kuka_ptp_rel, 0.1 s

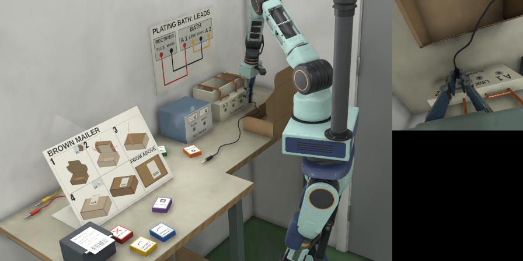R joints 40 48 -17 92 29 38 -54, 404 -442 75, 14 -5 -99, 33 95 0, 12. Torso joints 438. Base. Camera -263 1684 993, 37 -82 -43, -93 -37 -8

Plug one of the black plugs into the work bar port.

PTP_REL {A1 -0.07, A2 0.17, A3 -0.05, A4 -0.32, A5 -0.03, A6 0.17, A7 0.16}
GRIP(0.0)
